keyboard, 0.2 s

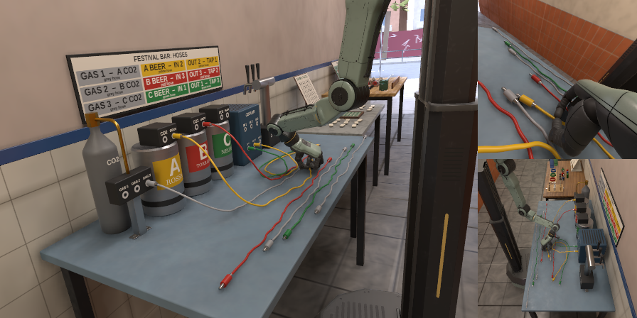R 262 509 1335, 5 97 22, 98 0 -20, 0, tips 23 43 129, 26 62 131, 8 54 76, -13 52 68. Base. Camera 1309, -3 31 95, 100 9 0

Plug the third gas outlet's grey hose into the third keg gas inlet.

> a10 r1 s26
